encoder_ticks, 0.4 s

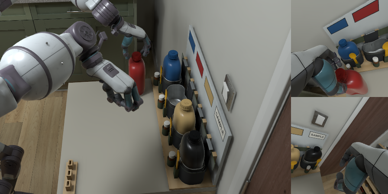R joints 153 39 -112 115 -110 92 -74, 733 -155 365, 12 -9 -99, 82 -55 15, 11, tips 24 36 133, 26 80 136, 9 54 93. L joints 137 62 -110 116 58 -76 86, 739 322 213, 2 -2 -100, -90 -44 -1, 58, tips 21 -19 153, 33 -97 154, 9 -96 154. Torso joints 416. Base. Camera 816 -847 1102, -2 71 -70, 100 4 1
3794,2488,769,3352,801,3096,1201,11,24,36,133,26,80,136,9,54,93,3603,2751,802,3364,2710,1180,3026,58,21,-19,153,33,-97,154,9,-96,154,416,0,0,2048

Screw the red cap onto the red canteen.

3795,2488,770,3352,802,3096,1200,11,24,36,133,26,80,136,9,54,93,3582,2619,817,3271,2815,876,3474,49,21,-25,153,33,-94,154,9,-93,154,415,0,0,2048
